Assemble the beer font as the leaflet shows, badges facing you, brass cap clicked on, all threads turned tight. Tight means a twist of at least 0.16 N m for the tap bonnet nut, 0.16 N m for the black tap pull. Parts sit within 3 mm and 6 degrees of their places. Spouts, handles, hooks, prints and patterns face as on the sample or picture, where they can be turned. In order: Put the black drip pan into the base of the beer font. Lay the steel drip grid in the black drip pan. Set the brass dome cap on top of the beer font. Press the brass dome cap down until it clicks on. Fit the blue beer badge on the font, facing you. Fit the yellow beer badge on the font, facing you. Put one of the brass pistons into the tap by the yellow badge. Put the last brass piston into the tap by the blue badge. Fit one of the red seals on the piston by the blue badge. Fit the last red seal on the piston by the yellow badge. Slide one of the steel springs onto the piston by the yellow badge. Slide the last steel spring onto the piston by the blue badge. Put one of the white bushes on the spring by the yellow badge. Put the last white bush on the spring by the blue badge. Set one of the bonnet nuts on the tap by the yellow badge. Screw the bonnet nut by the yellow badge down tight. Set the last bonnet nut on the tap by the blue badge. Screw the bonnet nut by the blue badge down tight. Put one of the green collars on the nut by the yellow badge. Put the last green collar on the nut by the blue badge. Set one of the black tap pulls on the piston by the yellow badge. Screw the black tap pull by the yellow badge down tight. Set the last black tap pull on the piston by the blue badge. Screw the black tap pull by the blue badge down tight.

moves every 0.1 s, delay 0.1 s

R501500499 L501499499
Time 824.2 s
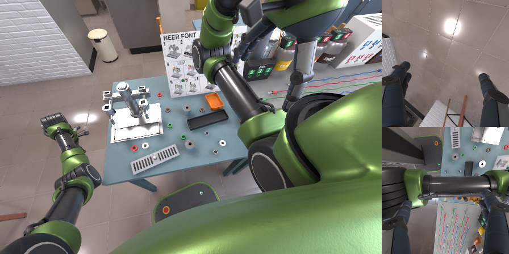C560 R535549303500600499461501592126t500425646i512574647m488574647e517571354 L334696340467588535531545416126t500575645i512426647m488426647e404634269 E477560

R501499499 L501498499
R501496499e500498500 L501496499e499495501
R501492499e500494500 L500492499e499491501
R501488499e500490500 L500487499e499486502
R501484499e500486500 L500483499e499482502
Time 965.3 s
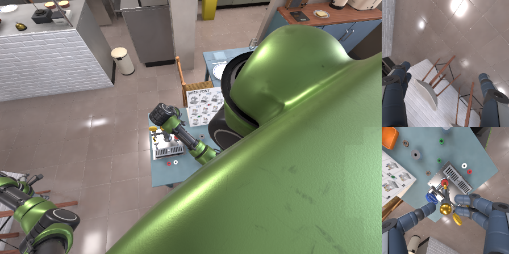C564 R479684340499600498450498413031t500475630i512523630m488524631e535657275 L305695262456588518563545436126t500575645i512426647m488426647e397633225 E452563

B465527500
B457533501
B452536501
B452536501
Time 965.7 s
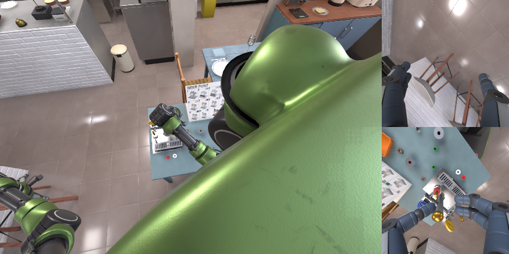C563 R479683340499600499450498413031t500475630i512523630m488524631e535657277 L305695262456588518563545437126t500575645i512426647m488426647e398633226 E452563

B456533500
B464528500
B475520500
B487510500
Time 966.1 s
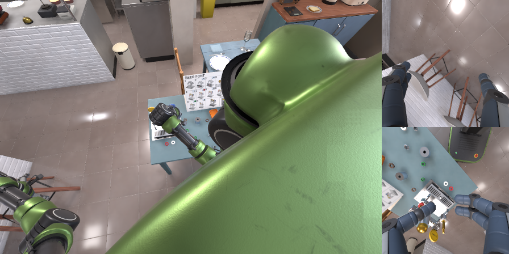C563 R478683343499600499450498413031t500475630i512523630m488524631e534657280 L305695265456588519563545437126t500575645i512426647m488426647e396632230 E452563

hold
hold
hold
hold
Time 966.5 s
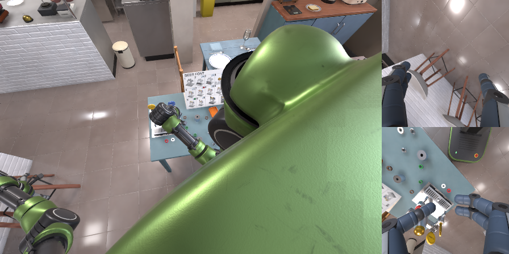C564 R478684341499600498450498413031t500475630i512523630m488524631e534657277 L305695263456588518563545436126t500575645i512426647m488426647e397632227 E452563

hold
hold
hold
hold
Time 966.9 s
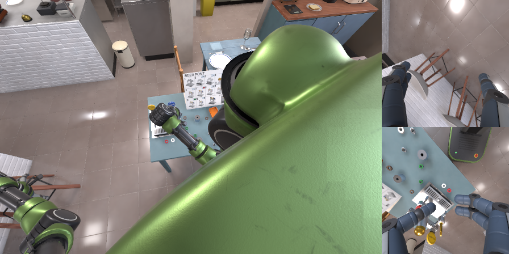C563 R478684341499600499450498413031t500475630i512523630m488524631e535657278 L305695263456588519563545437126t500575645i512426647m488426647e397633228 E452563

hold
hold
hold
R501500499t500499500i500501500m500501500
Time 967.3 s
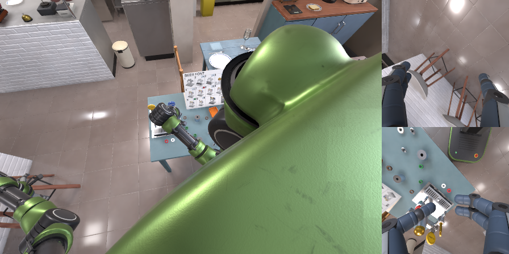C563 R478684341499600498450498413031t500475630i512523630m488524631e535657277 L305695263456588518563545437126t500575645i512426647m488426647e397633227 E452563

R499504499500503500500i500502500m500502500
R496511500500505500500t500499500
R491526502500506500500t500499500
R487540504500506500500
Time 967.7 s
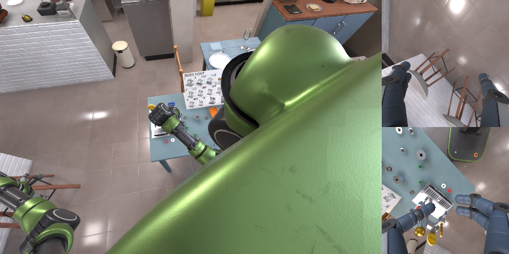C563 R477686342499600498447498415034t500474630i512525630m488525631e534657278 L305695263456588519563545437126t500575645i512426647m488426647e397633228 E452563

R483551506500505500500
R482557506500504500500
R481559506500503501500
R481560505500503501500
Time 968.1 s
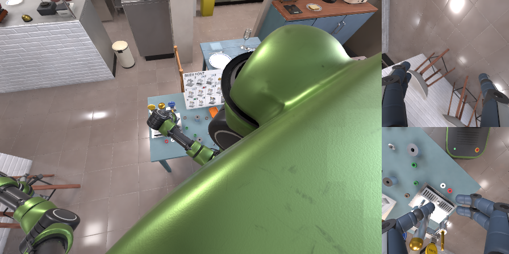C563 R471704343500600498442498419035t500474630i512525630m488525631e531657280 L305695263456588518563545437126t500575645i512426647m488426647e397633227 E452563

R480560506500503501500
R480560506500503501500
R480560506500503501500
R481559506
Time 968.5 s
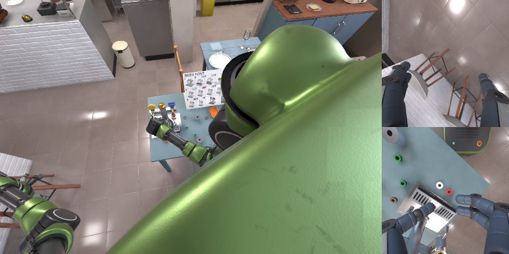C563 R464726346499600498439498421035t500474630i512525630m488525631e523657286 L305695263456588518563545437126t500575645i512426647m488426647e397633227 E452563

R481557506501502500500
R483553506500503500500
R487541504
R492528503500503501500
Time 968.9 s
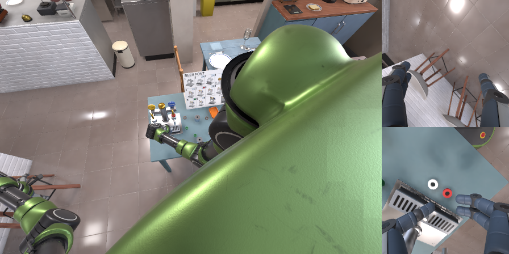C563 R457747348499600498436498423035t500474630i512525630m488525631e512655293 L305695263456588518563545437126t500575645i512426647m488426647e397633227 E452563

R497514501
hold
hold
hold
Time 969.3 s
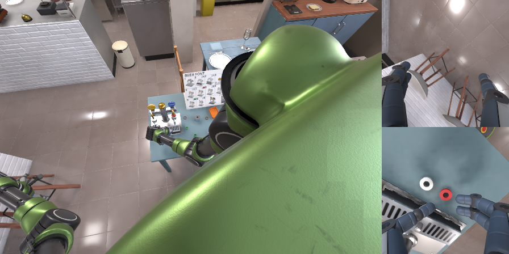C563 R456751349499600498435498424035t500474630i512525630m488525631e509654294 L305695263456588518563545437126t500575645i512426647m488426647e397633227 E452563

hold
R501505499
R501511498
R500518498
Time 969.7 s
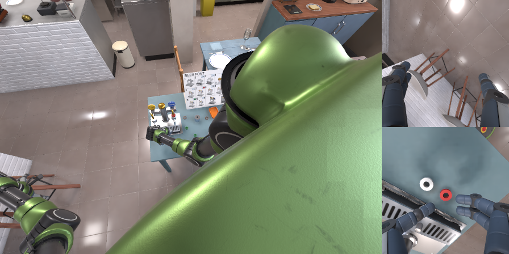C563 R456752348498600498435498424035t500474630i512525630m488525631e508654295 L305695263456588518563545437126t500575645i512426647m488426647e397633227 E452563

R500521498
R500521499
R501517499
R501510500
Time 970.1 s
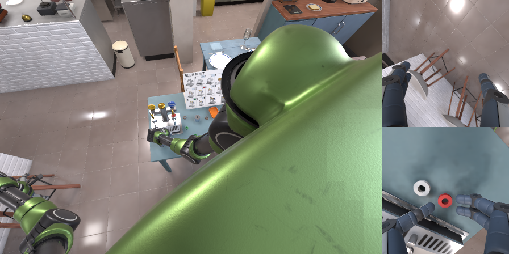C563 R455760348499600498435498424035t500474630i512525630m488525631e503652298 L305695263456588518563545437126t500575645i512426647m488426647e397633227 E452563

hold
hold
hold
Rt500504500i500496500m500496500
Rt500505500i500495500m500495500
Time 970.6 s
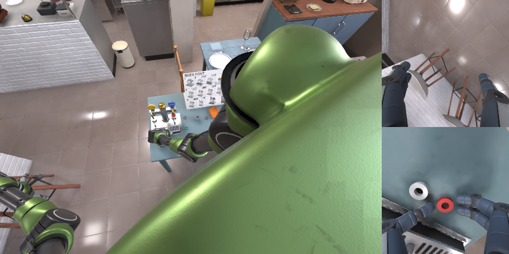C563 R456761348498600498435498424035t500474630i512525630m488525631e502652299 L305695263456588518563545437126t500575645i512426647m488426647e397633227 E452563

Rt500505500m500495500
Rt500505500i500495500m500495500
Rt500504500i500495500m500495500
Rt500502499i500499500m500498500
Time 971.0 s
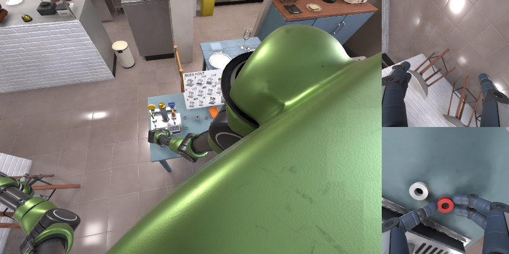C563 R456761348499600498435498424021t500481630i512519630m488519631e502651299 L305695263456588518563545437126t500575645i512426647m488426647e397633227 E452563

Rt500502500i500498500m500498500
Rt500502499m500499499
Rt500503499i500498499m500498499
Rm500498499
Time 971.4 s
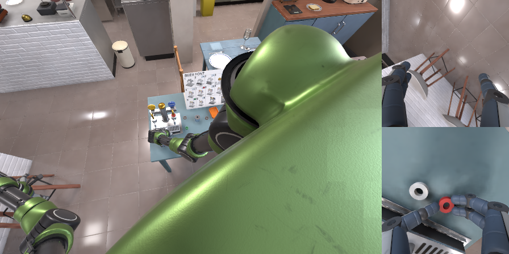C563 R456761348499600498435498424017t500483629i512517630m488517630e502652299 L305695263456588518563545437126t500575645i512426647m488426647e397633227 E452563

Rt500502499
Ri500499500
hold
hold
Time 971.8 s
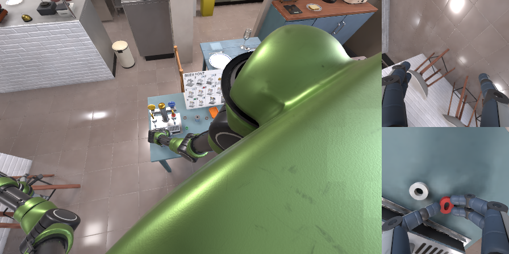C563 R456761348499600498435498424015t500484628i512516630m488517630e502652299 L305695263456588518563545437126t500575645i512426647m488426647e397633227 E452563

R501494500t500501500
R500488501500501500500
R497478506500503500500
R492469511500505500500m500499500
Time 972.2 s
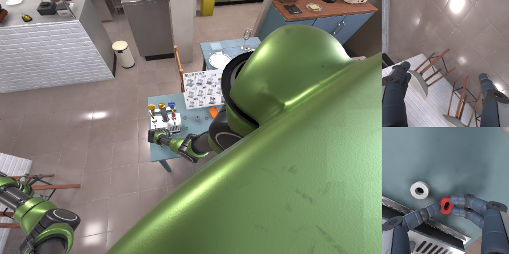C563 R455759348499600498435498424015t500484628i512516630m488517630e504652298 L305695263456588518563545437126t500575645i512426647m488426647e397633227 E452563

R488457518500507500500
R485448522500507500500t500499500
R483441525500507500500t500499501
R483439524500506500500i500501501
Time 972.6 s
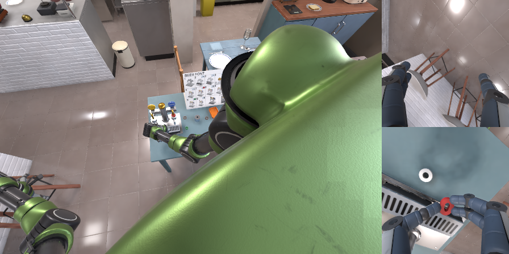C563 R450741356498600499428498430015t500483629i512516630m488517630e504652299 L305695263456588518563545437126t500575645i512426647m488426647e397633227 E452563

R484438524500506500500
R485438525500506500500
R485439526500507500500
R484442528499508500500
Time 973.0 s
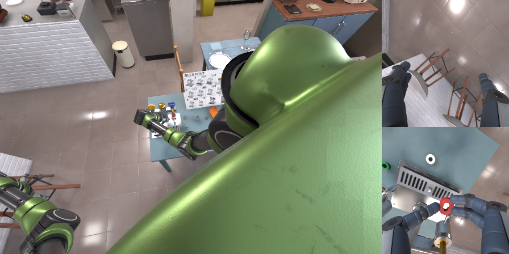C563 R444720365498600499423498436016t500483630i512516631m488516630e500650303 L305695263456588518563545437126t500575645i512426647m488426647e397633227 E452563

R482450532499509500500
R481460534500511500500
R485477528500510500500
R491491519500509499500
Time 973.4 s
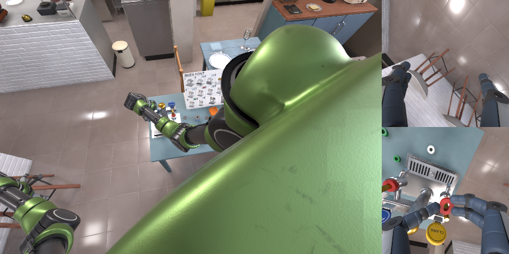C563 R437705376498600499416497446016t500483630i512516631m488516630e491643312 L305695263456588518563545437126t500575645i512426647m488426647e397633227 E452563

R497500509500506500500
R499500503500503500500
hold
hold
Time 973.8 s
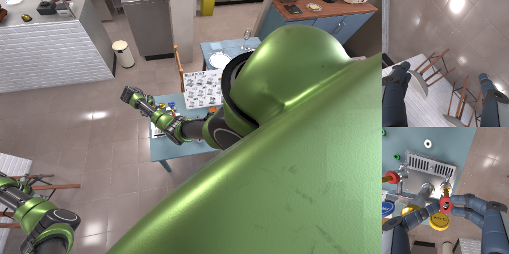C563 R436705378498600499413498450016t500483630i512516631m488516630e489641315 L305695263456588518563545437126t500575645i512426647m488426647e398633227 E452563

hold
R501502499
R501504499501500500500
R501507498
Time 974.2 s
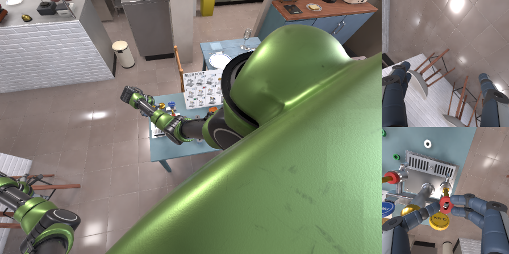C563 R436705378498600499413498450016t500483630i512516631m488516630e489641315 L305695263456588518563545437126t500575645i512426647m488426647e397633227 E452563

R501509498
R501517499
R501525500
R501531500
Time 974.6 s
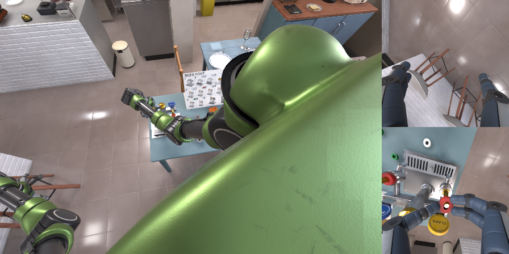C563 R436710378498600499413498450016t500483630i512516631m488516630e488640315 L305695263456588518563545437126t500575645i512426647m488426647e397633227 E452563

R502532500
R502526499
R502519499
R501510499
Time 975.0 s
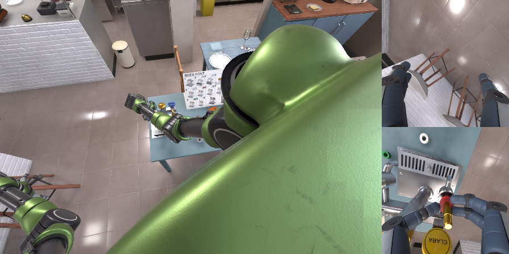C563 R436720378498600499413498450016t500483630i512516631m488516630e486638317 L305695263456588518563545437126t500575645i512426647m488426647e398633227 E452563

R501504499
hold
hold
hold
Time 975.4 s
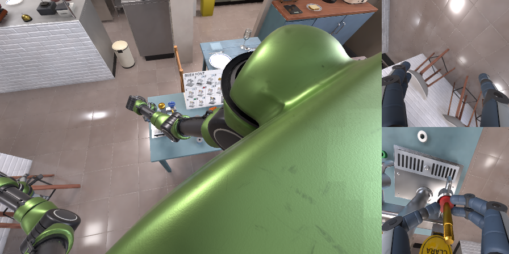C563 R436722378498600499413498450016t500483630i512516631m488516630e485638317 L305695263456588518563545437126t500575645i512426647m488426647e398633227 E452563

R501498500t500498500i500502500m500501500
Rt500495500i500505500m500505500
Rt500493500i500507500m500507500
hold
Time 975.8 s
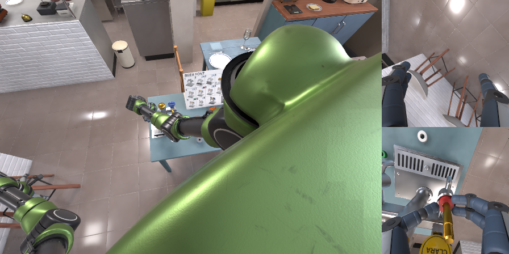C563 R436722378498600499413498450025t500479630i512520631m488520630e485638317 L305695263456588518563545437126t500575645i512426647m488426647e398633227 E452563

hold
hold
R502492499
R502484499
R502472499
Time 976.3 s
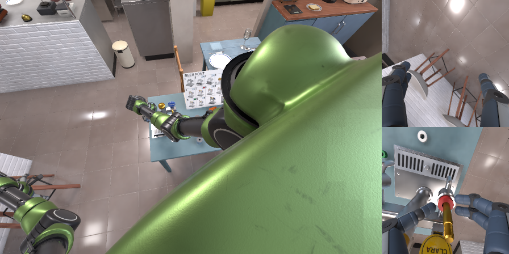C563 R436720378498600499413498450031t500475630i512524631m488524631e486639317 L305695263456588518563545437126t500575645i512426647m488426647e398633227 E452563

R502465499
R502462499
R505466498499501501500
R516476496499503501500
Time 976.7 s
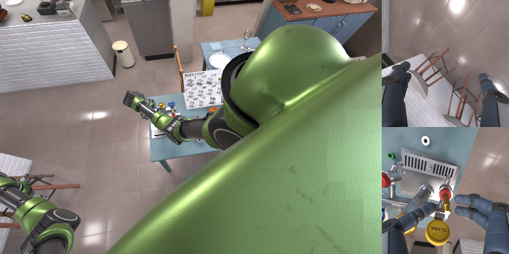C563 R436709378498600499413498450031t500475630i512524631m488524631e489641314 L305695263456588518563545437126t500575645i512426647m488426647e397633227 E452563

R530486493499504502500
R547500491499504502500
R558511490499504502500
R563520490499503501500
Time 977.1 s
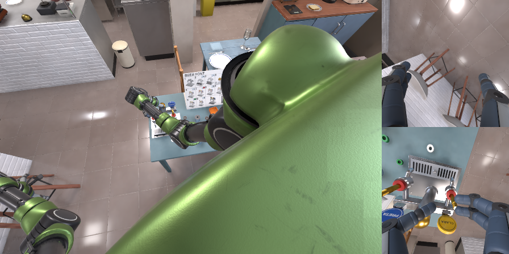C563 R447705375496600498411495454031t500475630i512524631m488524631e500648309 L305695263456588518563545437126t500575645i512426647m488426647e398633227 E452563

R563524491499503501500
R562526493
R561527493499502501500
R560528494500502500500
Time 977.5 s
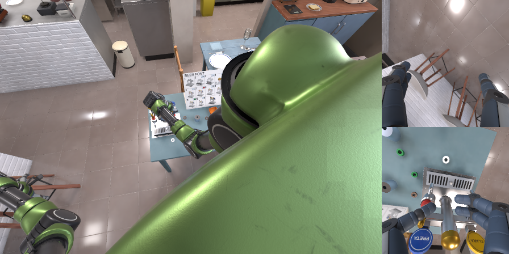C563 R468714372494600497410493457031t500475630i512524631m488524631e514654300 L305695263456588518563545437126t500575645i512426647m488426647e397633227 E452563

R560529494500502501500
R560530494500502500500
R561530493500502501500
R560530493500502500500
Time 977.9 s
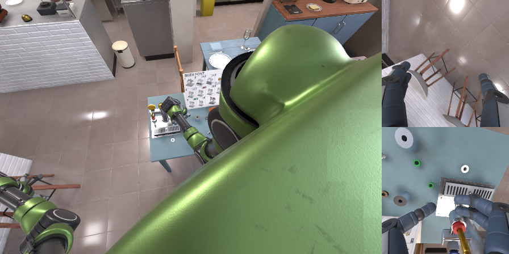C563 R489724370493600497409492459031t500475630i512524631m488524631e524656291 L305695263456588518563545437126t500575645i512426647m488426647e397633227 E452563

R560530494500502500500
R560531494500502500500
R560531494
R560531494500502501500
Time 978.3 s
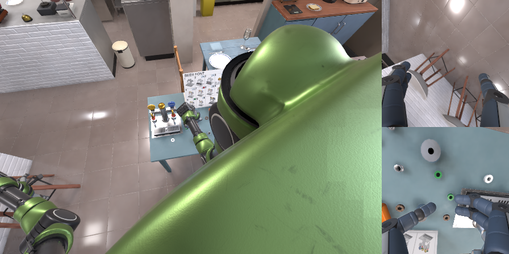C563 R512736367491600496408491462031t500475630i512524631m488524631e528657284 L305695263456588518563545437126t500575645i512426647m488426647e397633227 E452563

R559530494500502501500
R558529494500503501500
R554527494500503500500
R542521495500503500500
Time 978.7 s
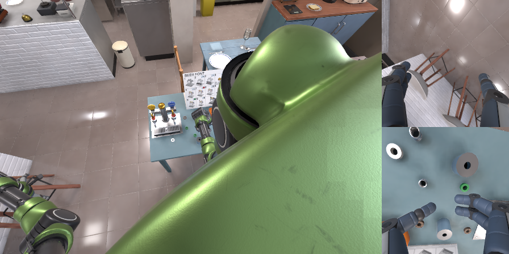C563 R530746365489599496407489464031t500475630i512524631m488524631e529657282 L305695263456588518563545437126t500575645i512426647m488426647e397633227 E452563

R529515497501503500500
R515508499
R507503499500501500500
R502500500500500500500
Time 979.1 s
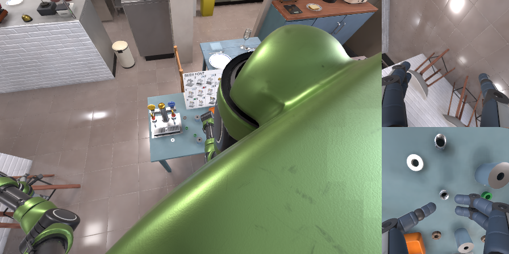C563 R539751364489599496406488467031t500475630i512524631m488524631e529657282 L305695263456588518563545437126t500575645i512426647m488426647e397633227 E452563

hold
hold
R499504499
R499510498
R499516498
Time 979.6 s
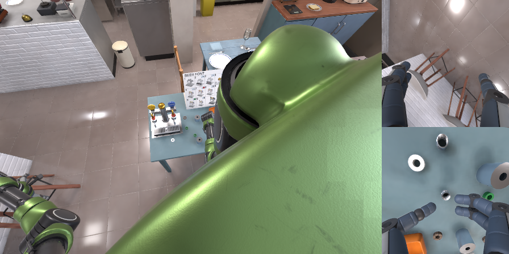C563 R539752364489599496406488467031t500475630i512524631m488524631e529657283 L305695263456588518563545437126t500575645i512426647m488426647e397633227 E452563

R500520499
R500519499
R500516499
R500510499
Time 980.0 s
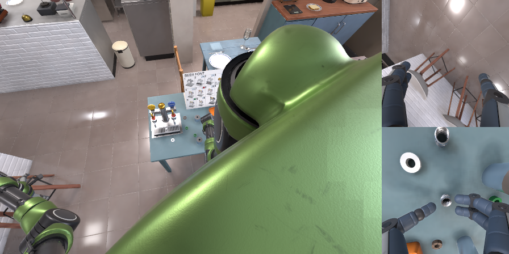C563 R539758364489599496406488467031t500475630i512524631m488524631e529657286 L305695263456588518563545437126t500575645i512426647m488426647e397633227 E452563

hold
hold
hold
Rt500504500i500496500m500496500
R500499500t500505500i500495500m500495500
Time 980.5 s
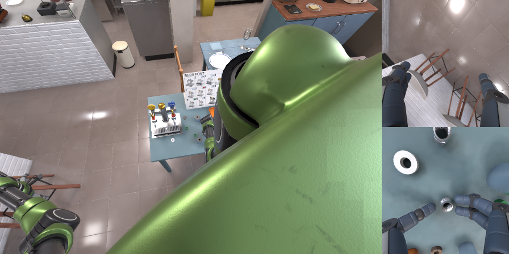C563 R539760364489599496406488467031t500476630i512524631m488523631e529657287 L305695263456588518563545437126t500575645i512426647m488426647e397633227 E452563

Rt500505500i500495500m500495500
Rt500505500i500495500m500495500
Rt500505500i500495500m500495500
Rt500505500i500495500m500495500
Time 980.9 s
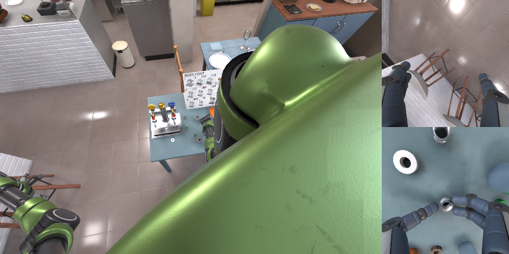C563 R538760364489599496406488467018t500482630i512518631m488517631e529657287 L305695263456588518563545437126t500575645i512426647m488426647e397633227 E452563

Rt500505500i500495500m500495500
Rt500501500i500498500m500495500
Rt500502499i500499499m500499499
Rt500504497i500497498m500499498
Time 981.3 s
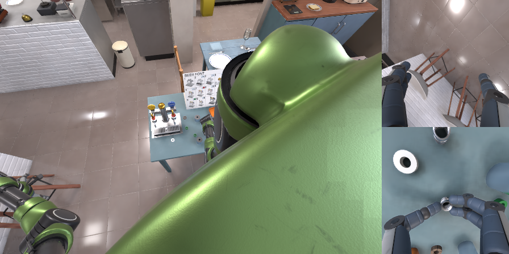C563 R539760364489599496406488467012t500485630i512515631m488513631e529657287 L305695263456588518563545437126t500575645i512426647m488426647e397633227 E452563

Rt500505497m500499498
R500499499t500504498
R500494499
R497489499500499500500
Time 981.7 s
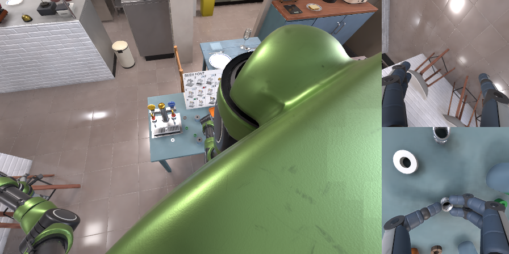C563 R538760364489599496406488467011t500486629i512515631m488514630e529657287 L305695263456588518563545437126t500575645i512426647m488426647e397633227 E452563

R486484500500498500500
R472481500500497500500
R458476501500497500500
R448471501500497500500
